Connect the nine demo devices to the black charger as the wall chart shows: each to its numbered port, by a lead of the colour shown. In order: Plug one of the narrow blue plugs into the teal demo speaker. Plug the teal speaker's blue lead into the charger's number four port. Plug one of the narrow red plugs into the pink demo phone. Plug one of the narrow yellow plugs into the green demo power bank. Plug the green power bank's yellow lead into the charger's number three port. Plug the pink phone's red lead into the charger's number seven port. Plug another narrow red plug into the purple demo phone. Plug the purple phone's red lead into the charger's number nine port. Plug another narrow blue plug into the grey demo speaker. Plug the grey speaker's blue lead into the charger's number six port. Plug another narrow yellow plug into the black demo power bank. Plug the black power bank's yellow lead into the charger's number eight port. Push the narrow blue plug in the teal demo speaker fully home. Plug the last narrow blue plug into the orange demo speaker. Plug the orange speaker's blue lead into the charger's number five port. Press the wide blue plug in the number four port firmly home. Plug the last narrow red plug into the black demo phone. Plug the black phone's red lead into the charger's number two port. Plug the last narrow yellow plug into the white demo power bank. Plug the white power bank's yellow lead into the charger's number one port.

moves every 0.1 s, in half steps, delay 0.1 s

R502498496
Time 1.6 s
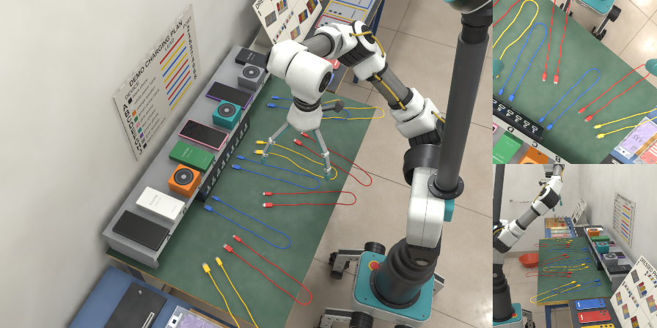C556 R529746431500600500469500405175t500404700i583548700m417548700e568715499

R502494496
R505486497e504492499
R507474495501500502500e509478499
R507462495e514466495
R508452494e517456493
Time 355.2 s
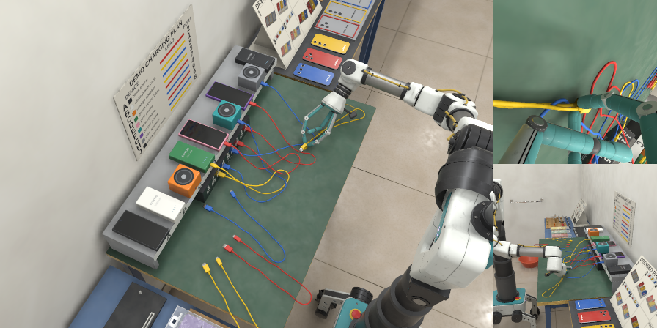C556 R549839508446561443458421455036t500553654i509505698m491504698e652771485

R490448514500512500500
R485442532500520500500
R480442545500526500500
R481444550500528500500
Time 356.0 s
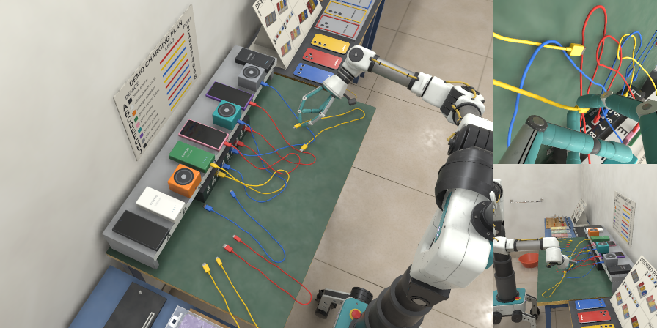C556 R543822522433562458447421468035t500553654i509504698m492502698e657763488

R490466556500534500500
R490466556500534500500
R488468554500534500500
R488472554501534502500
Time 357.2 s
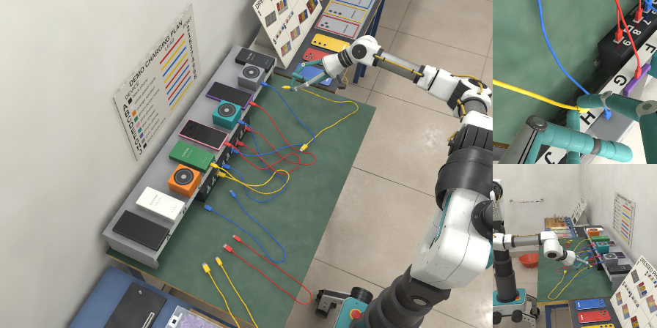C556 R536813554421561501439421502035t500553654i509504698m492502698e659760489

R486494546500530500500
R487496545500530500500
R484498540500528500500
R482502534502526499500
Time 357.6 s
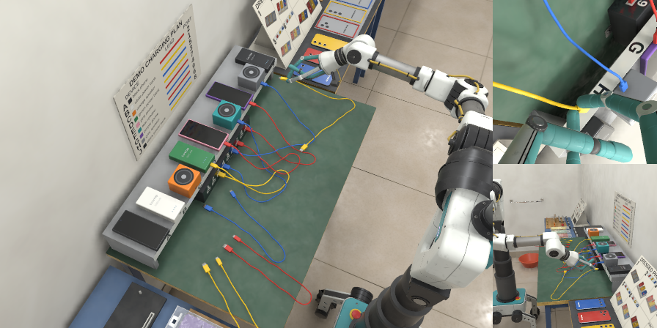C556 R534813564423562515440421512035t500553654i509504698m492502698e656761489

R481502530501524502500
R483504521501520502500e476514500
R489502512501514502500
hold
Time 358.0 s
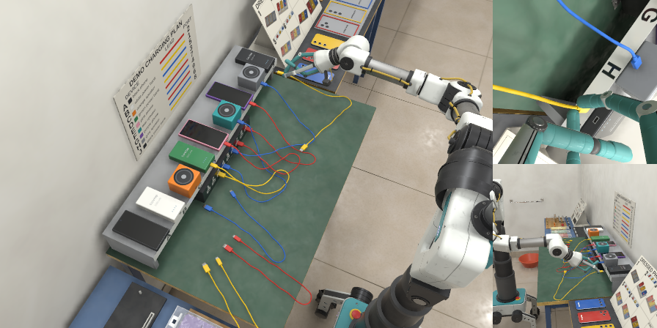C556 R531814570425562525442421520035t500553654i509504698m492502698e653763489

hold
hold
R502498496
hold
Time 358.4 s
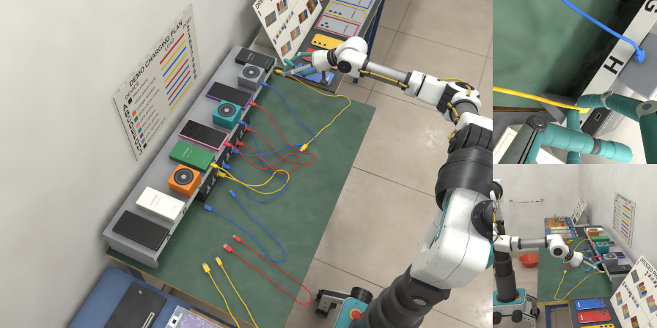C556 R530814571425561527443421521035t500553654i509504698m492502698e653763489

hold
R499494498503500498500
R497490499505502497500
R494486499508502497500
R494486499508502497500
R494486499508502497500
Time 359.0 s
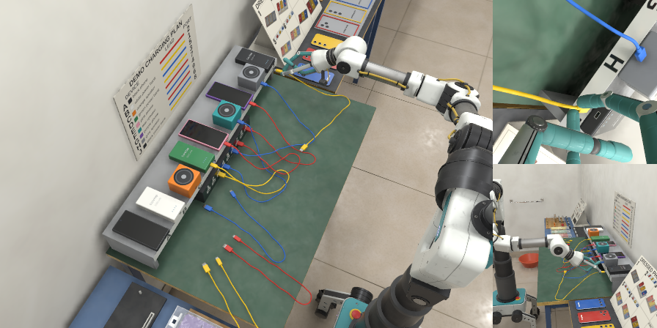C556 R530813572427562529441421519035t500553654i509504698m492502698e652764489

R493488500506502498500
R493488500506502498500
R494488502506502498500
R494490502
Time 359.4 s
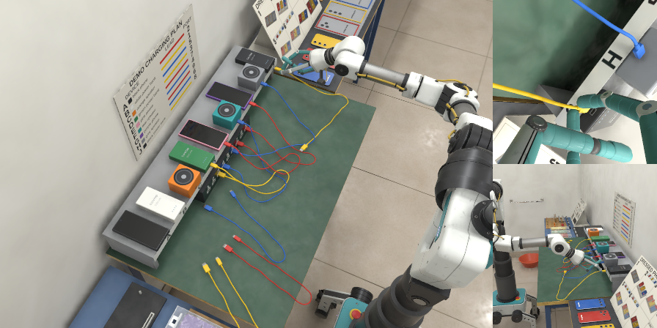C556 R528812572428562532440421517035t500553654i509504698m492502698e651764489

R494494502504500499500
R494496502
R494498502
R494496502
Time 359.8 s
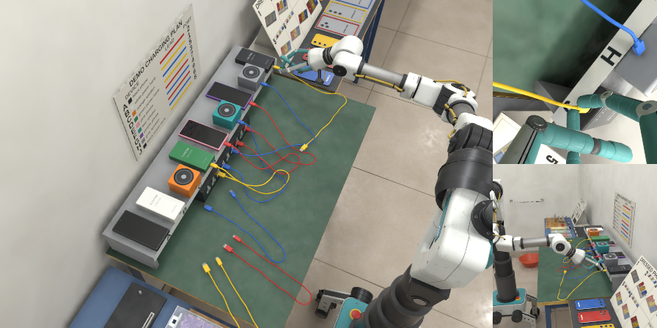C556 R527811573428561533440421515035t500553654i509504698m492502698e650765489

R491494501
hold
hold
hold
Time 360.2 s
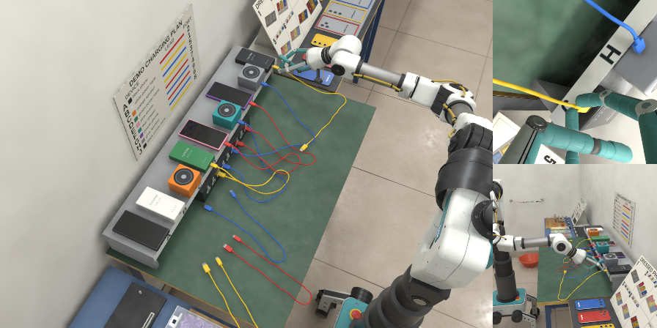C556 R526811574428561533440422515035t500553654i510502697m492500697e649765489

Ri496502499
hold
R497494499
R496492501m504502499
R491490501
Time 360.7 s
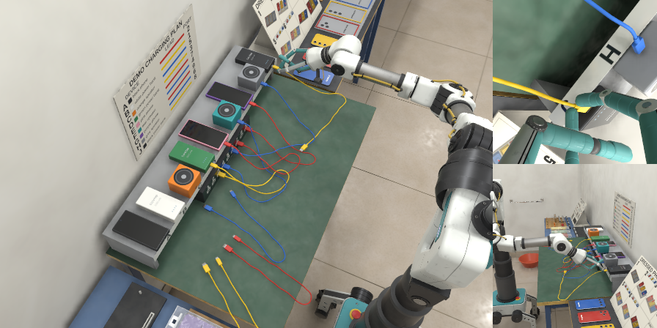C556 R526811574428561533440422515035t500553654i511501697m493500697e648765489

R489490502m503503500
Ri495504500
hold
R494496499
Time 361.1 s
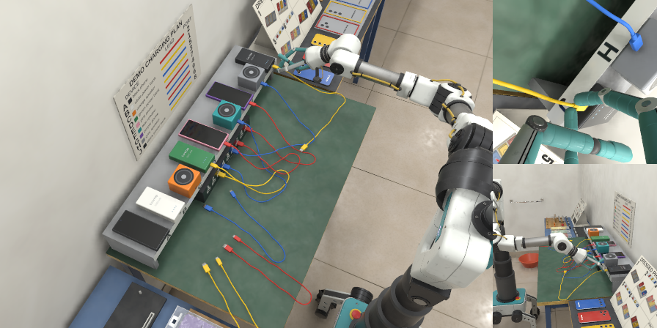C556 R525810575429561533440422515035t500553654i511499697m493499696e647765490

hold
hold
R490494500
R487494502
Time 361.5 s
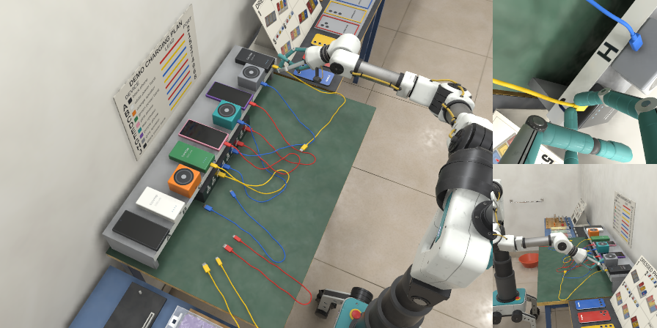C556 R525810575429561533440422515035t500553654i511499697m493498696e647765490

R485494503
R483494504
R485494503
Ri495505500
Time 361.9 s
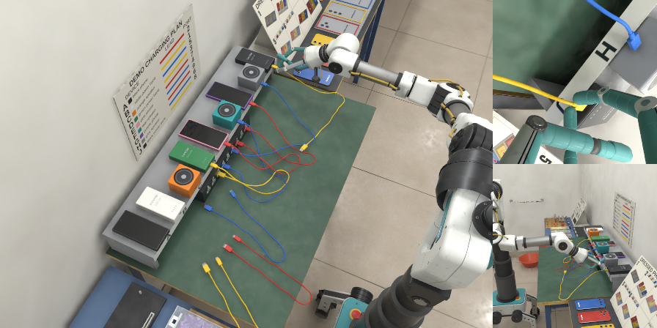C556 R524810575429562533440422515036t500553654i511497696m493497696e645765490

Ri496507501
hold
hold
hold
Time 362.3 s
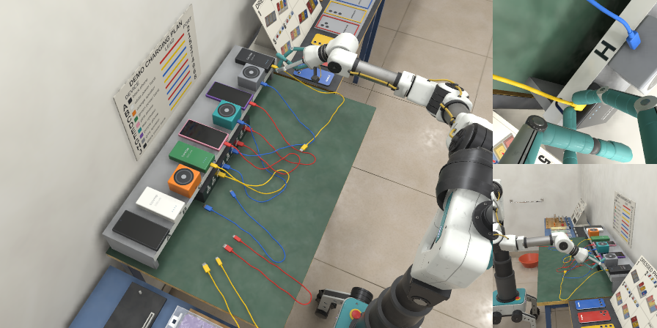C556 R524810575429562533440422515036t500553654i511497696m493497696e645765490

R498498497
R504500492
R510504490
R514504488
R509502489i496503500m504501499
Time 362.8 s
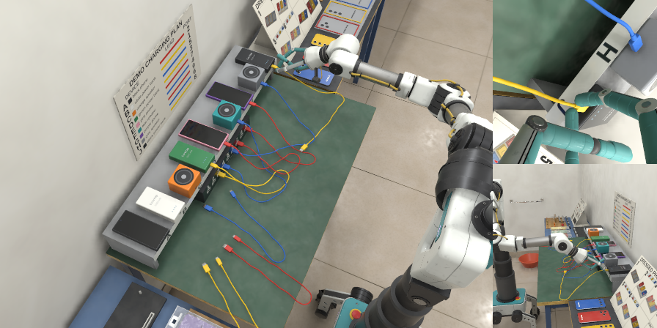C556 R525811574428561534440421515035t500553654i510503697m492502697e647765489

R506500491i496500499m506499498
Rm506498498
Ri497499499
hold
